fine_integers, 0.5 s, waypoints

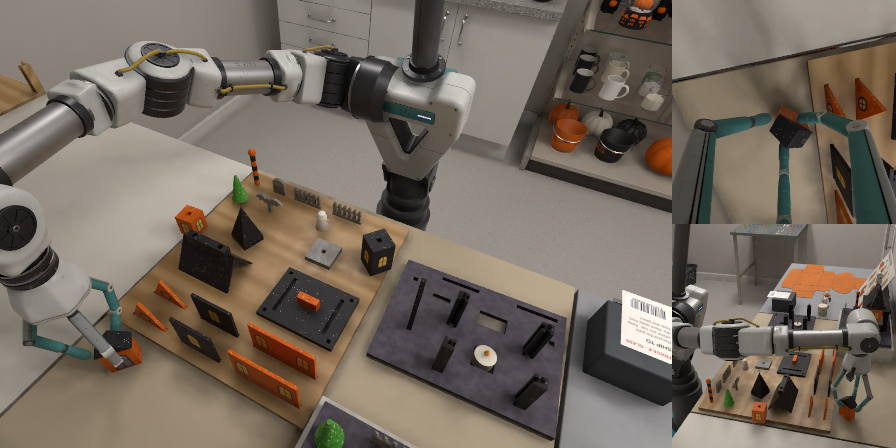R 777 -244 61, 0 0 -100, -75 66 0, 43, tips 0 -27 200, 24 14 200, -24 14 199. Base. Camera 859 198 651, -60 -30 -74, -46 89 1
77710,-24373,6149,12973,-28588,-1,4258,0,-2744,19967,2401,1397,19980,-2407,1402,19934,0,0,0

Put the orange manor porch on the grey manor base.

77704,-24337,4219,12852,-28654,12,3488,0,-2283,19963,2032,1214,19969,-2183,1297,19937,6,0,1
